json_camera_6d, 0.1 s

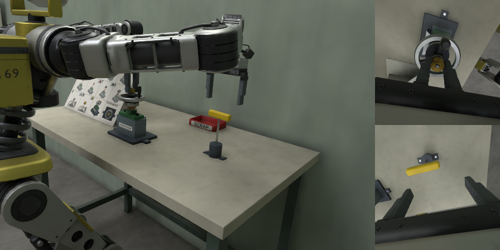R 113 -85 883, -7 95 29, 75 24 -62, 104. L -207 -133 1064, -6 95 30, -64 19 -75, 24. Base. Camera 388, 6 -95 -30
{"right": {"position": [0.113, -0.085, 0.883], "rotation": [0.662, -0.177, 0.728, 0.746, 0.242, -0.620], "gripper": 0.104}, "left": {"position": [-0.207, -0.133, 1.064], "rotation": [0.768, 0.237, -0.595, -0.637, 0.188, -0.747], "gripper": 0.024}, "base": [0.000, 0.000, 0.000]}

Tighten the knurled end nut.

{"right": {"position": [0.113, -0.085, 0.883], "rotation": [0.662, -0.177, 0.728, 0.746, 0.242, -0.620], "gripper": 0.104}, "left": {"position": [-0.207, -0.133, 1.064], "rotation": [0.415, 0.294, -0.861, -0.908, 0.070, -0.413], "gripper": 0.000}, "base": [0.000, 0.000, 0.001]}
